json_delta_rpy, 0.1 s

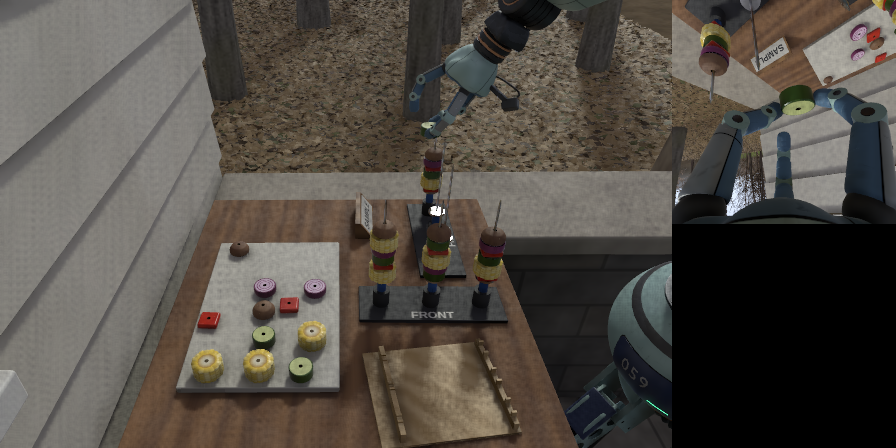R 225 -438 276, 42 -33 -84, 91 11 41, 44, tips 0 -9 147, 37 22 146, -33 19 147. Base. Camera 724 314 656, -31 -76 -57, -92 38 -1

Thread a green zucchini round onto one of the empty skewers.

{"arm": {"position": {"x": -9.9, "y": -1.4, "z": -0.8}, "rotation": {"roll": 0.0, "pitch": 0.0, "yaw": 0.6}, "grip": 0.20}}
